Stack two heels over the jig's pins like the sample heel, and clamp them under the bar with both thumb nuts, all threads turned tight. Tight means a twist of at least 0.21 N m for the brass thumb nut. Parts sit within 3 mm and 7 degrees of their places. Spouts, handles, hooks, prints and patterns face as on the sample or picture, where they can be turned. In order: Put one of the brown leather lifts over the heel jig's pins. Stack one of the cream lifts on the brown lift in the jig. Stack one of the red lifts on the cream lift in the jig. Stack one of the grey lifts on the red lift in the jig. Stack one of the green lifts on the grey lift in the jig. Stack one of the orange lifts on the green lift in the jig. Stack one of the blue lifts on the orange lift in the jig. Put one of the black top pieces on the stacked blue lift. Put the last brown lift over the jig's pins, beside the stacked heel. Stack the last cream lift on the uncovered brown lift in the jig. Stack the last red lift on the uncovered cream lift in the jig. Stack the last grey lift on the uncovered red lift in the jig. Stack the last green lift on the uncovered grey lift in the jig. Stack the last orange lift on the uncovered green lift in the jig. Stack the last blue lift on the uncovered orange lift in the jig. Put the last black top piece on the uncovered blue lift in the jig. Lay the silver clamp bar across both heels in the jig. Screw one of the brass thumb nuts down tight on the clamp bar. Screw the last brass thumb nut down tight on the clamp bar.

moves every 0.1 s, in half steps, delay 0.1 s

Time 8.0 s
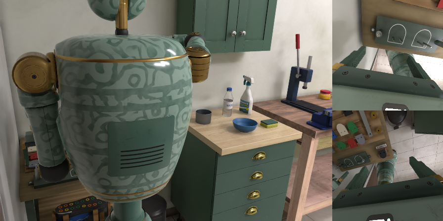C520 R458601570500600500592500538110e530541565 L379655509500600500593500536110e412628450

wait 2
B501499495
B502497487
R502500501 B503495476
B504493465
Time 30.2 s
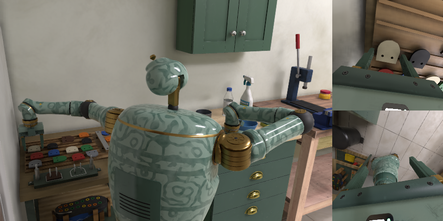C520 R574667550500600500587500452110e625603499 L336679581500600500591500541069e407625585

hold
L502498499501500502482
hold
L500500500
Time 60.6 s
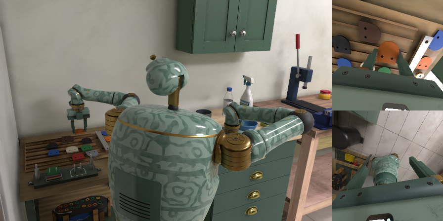C520 R574667550500600500587500452110e625603499 L386667608500600501591500541051e457620600

L495494388e486524499
L495494388
L495494388
L495494388
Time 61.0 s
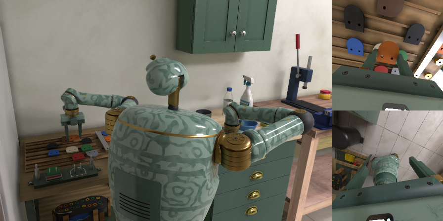C520 R574667550500600500587500452110e625603499 L385666586500600501591500541051e454624600

L495494388
L497494389
L497494389
L495494388
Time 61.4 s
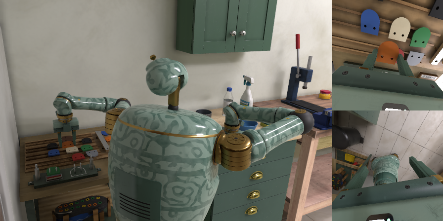C520 R574667550500600500587500452110e625603499 L384665566500600501591500541051e444626599

L495494388
L495494388e403520468
L494496389
L495498393
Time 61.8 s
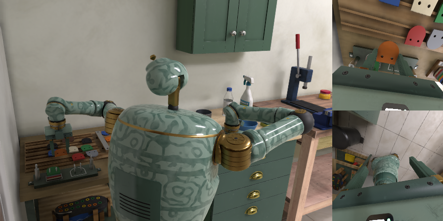C520 R574667550500600500587500452110e625603499 L383664540500600501591500541051e425629594

L497506410
L498512430
L499510462
L500502484
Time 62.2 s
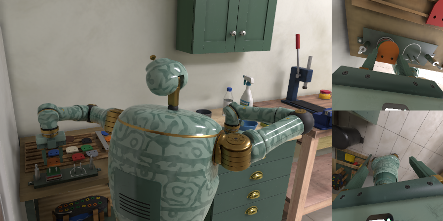C520 R574667550500600500587500451110e625603499 L382665521500600501591500541051e408631585

L500500497
hold
hold
hold
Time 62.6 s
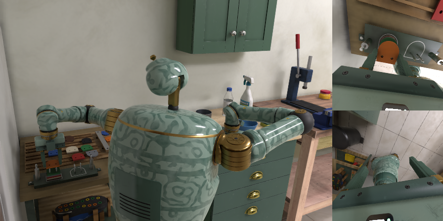C520 R574667550500600500587500451110e625603499 L382665520500600500591500541051e407631584

L499506498
L499514498
L499518498
L502518499
L502522499
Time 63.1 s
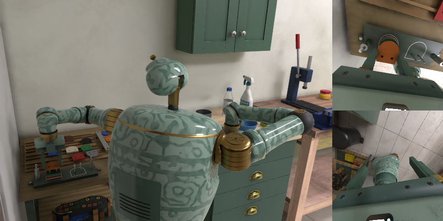C520 R574667550500600500587500452110e625603499 L382668520500600500591500541051e407632584

L500524500
L499516498
hold
hold
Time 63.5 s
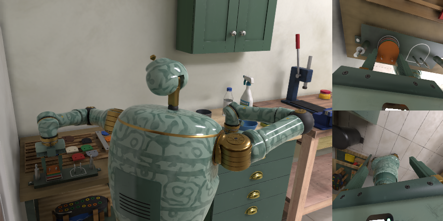C520 R574667550500600500587500452110e625603499 L382672520500600500591500541051e408633584

hold
L500500500500500500510
L500500500500500500509
hold
hold
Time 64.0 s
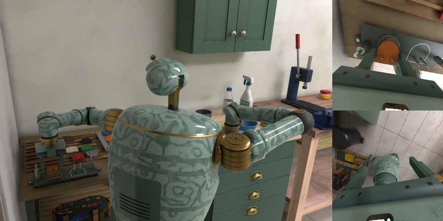C520 R574667550500600500587500452110e625603499 L382672520500600500591500541061e408633584

L498484501
L497456505
L489450530
L475468566
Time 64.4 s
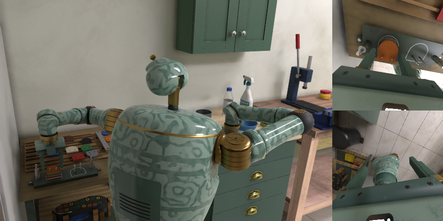C520 R574667550500600500587500452110e625603499 L382668520500600500591500541060e408632584

L466492593500500500503
L463506604e568500536
L463514604e562498529
L461516602e552494524
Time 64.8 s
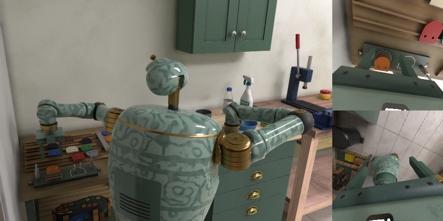C520 R574667550500600500587500452110e625603499 L376665537500600499591500541063e419630591

L463516604501500502503
L461514605
L463514598
L470512584
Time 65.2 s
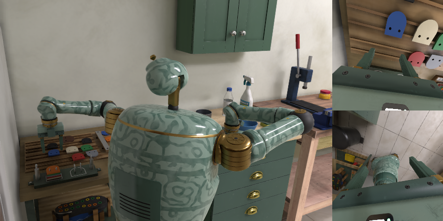C520 R574667550500600500587500452110e625603499 L368668559500600499591500542066e428628595

L479510558
L490504528
hold
hold
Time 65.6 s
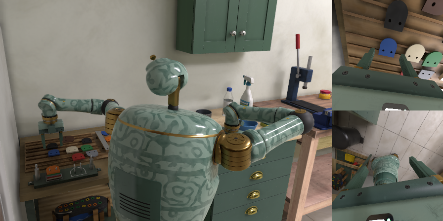C520 R574667550500600500587500452110e625603499 L364670572500600499591500542066e430627596

hold
L500520497500500500497
L500540497
L500546497
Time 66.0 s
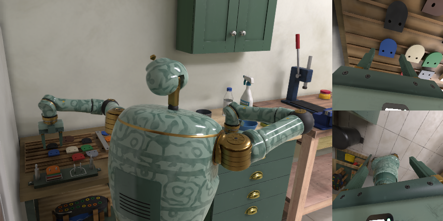C520 R574667550500600500587500451110e625603499 L364671572500600500591500542063e431627596

L500538497
L500520497
L499506498
hold
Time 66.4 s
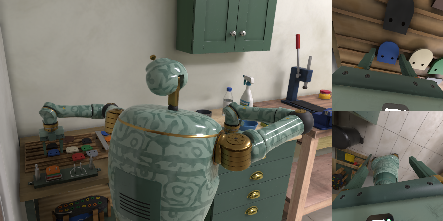C520 R574667550500600500587500452110e625603499 L364679571500600500591500542063e431632596

L500500500500500500482
hold
hold
hold
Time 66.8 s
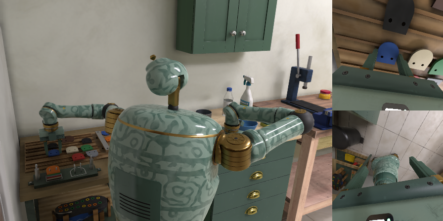C520 R574667550500600500587500451110e625603499 L364679571500600499591500541050e431632596

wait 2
L500478497
L502456493
L509444471
L518442447
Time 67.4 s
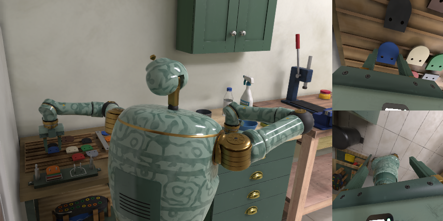C520 R574667550500600500587500452110e625603499 L364673570500600500591501541050e431629596

L527458427502500499500
L532476412
L534488405
L532490403e462518483
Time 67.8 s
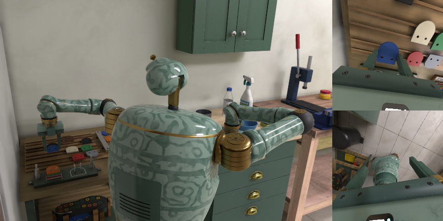C520 R574667550500600500587500452110e625603499 L370666554500600501591500541050e428626595

L534490405
L534490402
L534494405
L532498409
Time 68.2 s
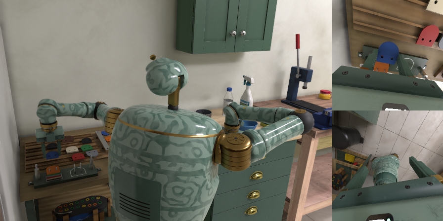C520 R574667550500600500587500452110e625603499 L377664534500600501591500541050e418629591

L527506424
L521512442
L511510467
hold
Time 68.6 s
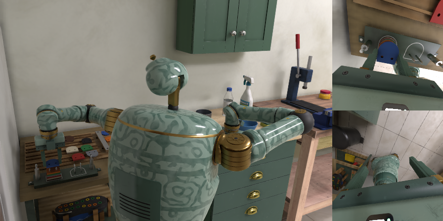C520 R574667550500600500587500451110e625603499 L382665521500600501591500541050e408631585

hold
hold
L500506500
L499514498
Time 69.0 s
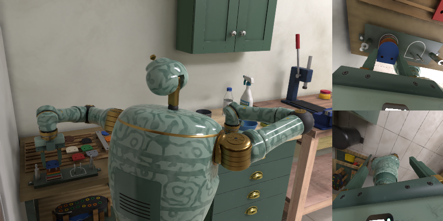C520 R574667550500600500587500451110e625603499 L382666520500600500591500541050e407631584

L499518498
L500516500
L502516499
L502516499
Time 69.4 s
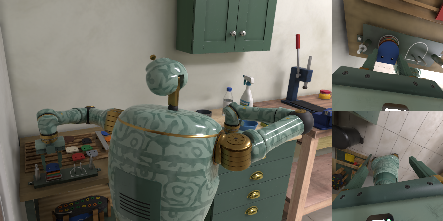C520 R574667550500600500587500452110e625603499 L382669520500600500591500541050e408632584

hold
hold
L500500500
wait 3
L499500498500500500510
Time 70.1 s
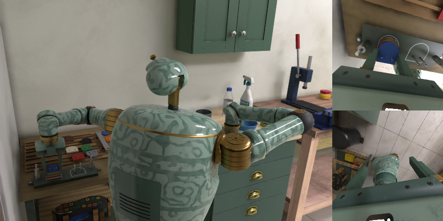C520 R574667550500600500587500452110e625603499 L382671520500600500591500541050e408633584

L499500498500500500509
hold
hold
L502498499
L498478504
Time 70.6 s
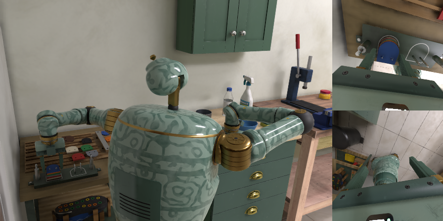C520 R574667550500600500587500452110e625603499 L382671520500600500591500541059e408633584

L495456512
L484460540
L471480573500500500503
L462498594
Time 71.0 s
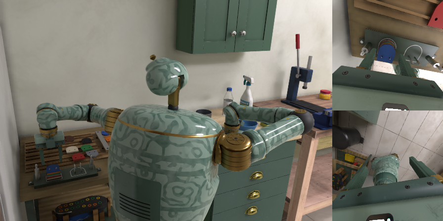C520 R574667550500600500587500451110e625603499 L380664525500600500591500541059e410630586

L462506599
L462510599
L460510598
L460512598
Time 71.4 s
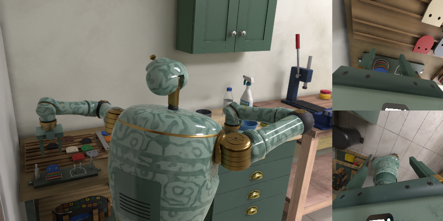C520 R574667550500600500587500452110e625603499 L372665546500600499591500541062e422628593

L462512599
L462510599501500502503
L460510601
L460510601e504496502
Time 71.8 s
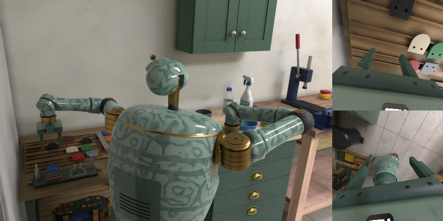C520 R574667550500600500587500452110e625603499 L364667567500600499591500542065e428625596

L460512598
L465510585
L472508572
L481504545
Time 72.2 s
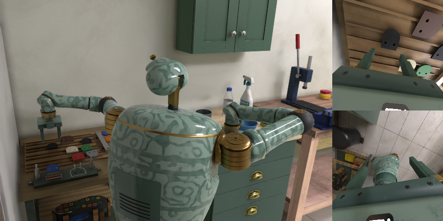C520 R574667550500600500587500452110e625603499 L357669586500600499591500542065e428623596

L492502518
hold
hold
L499520498503500500497
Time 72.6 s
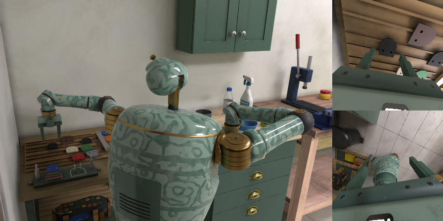C520 R574667550500600500587500451110e625603499 L356670590500600499591500542065e427623596

L499540498
L499546498
L499538498
L500522500
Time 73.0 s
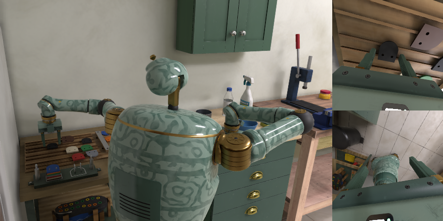C520 R574667550500600500587500452110e625603499 L355677590500600500591500542062e427626595

hold
hold
L500500497500500500485
hold
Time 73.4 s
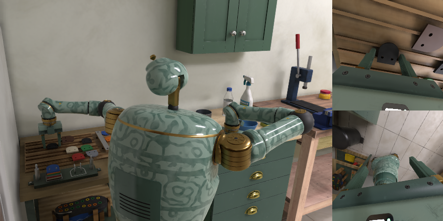C520 R574667550500600500587500452110e625603499 L355679590500600500591500542062e427628595

hold
hold
L500500500500500500497
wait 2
L500476497
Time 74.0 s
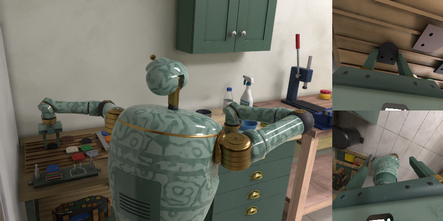C520 R574667550500600500587500452110e625603499 L355679590500600500591500542049e427628595

L502452490
L514440461
L528446431
L535464409
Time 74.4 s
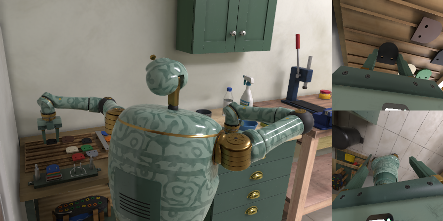C520 R574667550500600500587500452110e625603499 L357670585500600501591500542049e427624596

L539482398
L540490394
L540492394
L540492394
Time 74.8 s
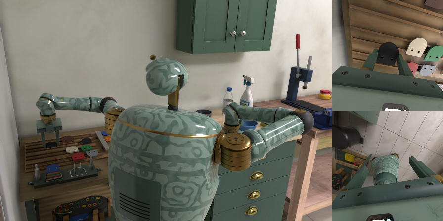C520 R574667550500600500587500452110e625603499 L365666564499600501591500542049e428624596

L542492392
L542492392e460522482
L542492392
L539494392
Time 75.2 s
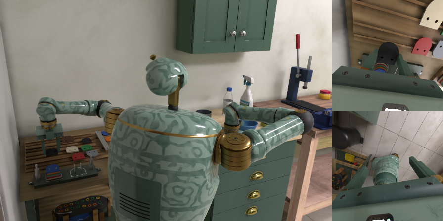C520 R574667550500600500587500452110e625603499 L374664542499600501591500541049e422627593

L539498395
L533506413
L525514434
L514512461497498500500
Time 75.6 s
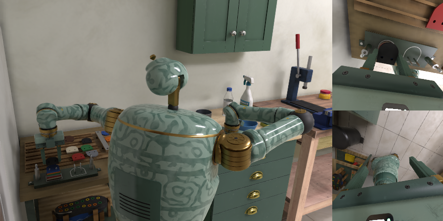C520 R574667550500600500587500451110e625603499 L381665523500600501591500541049e410629586

hold
hold
hold
L500506500
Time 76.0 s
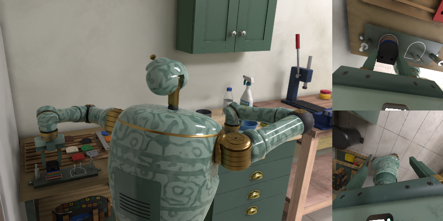C520 R574667550500600500587500451110e625603499 L382666520500600500591500542049e407630584

L500514500
L500518500
L502516499
hold
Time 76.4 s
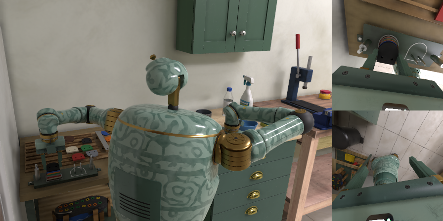C520 R574667550500600500587500452110e625603499 L382669520500600500591500542049e408631584

L500504497
hold
hold
L499500498
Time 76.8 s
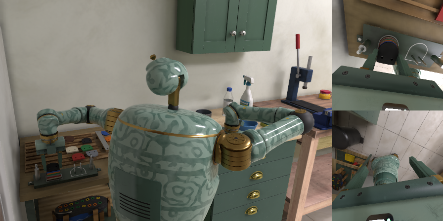C520 R574667550500600500587500451110e625603499 L382669520499600501591500542049e408631584

hold
hold
hold
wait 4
L500500500500500500510
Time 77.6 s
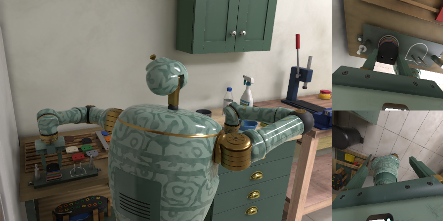C520 R574667550500600500587500452110e625603499 L382669520500600500591500542049e408631584

L500500500500500500509
hold
hold
L500492497
L500470497
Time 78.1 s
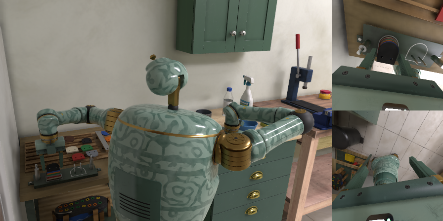C520 R574667550500600500587500452110e625603499 L382669520500600500591500542058e408632585

L500448503
L496432522
L490430543
L484452570
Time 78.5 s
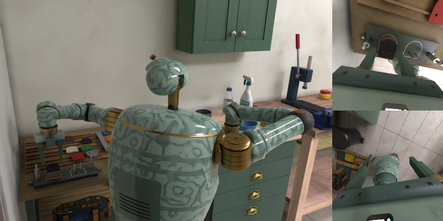C520 R574667550500600500587500452110e625603499 L382660522499600500591500542058e407628585

L481476588
L481488585
L485492566
L492496536
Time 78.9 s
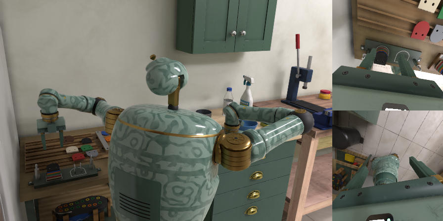C520 R574667550500600500587500451110e625603499 L379653536500600500591500542058e418623592

hold
hold
hold
B502498500
